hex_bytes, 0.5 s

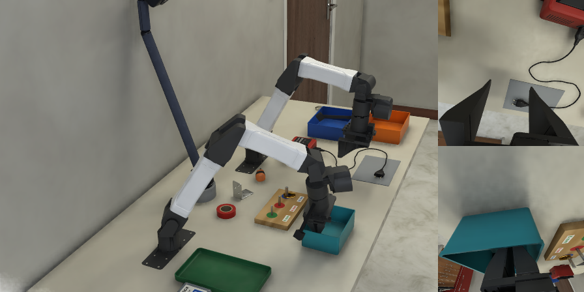R 242 954 1365, 17 93 32, -90 1 43, 3. L 383 864 1736, -6 100 2, 44 1 90, 75. Camera 975, -2 43 90, 100 5 0

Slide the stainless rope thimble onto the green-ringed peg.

7248335E57C6820834FFF800800800800800800000
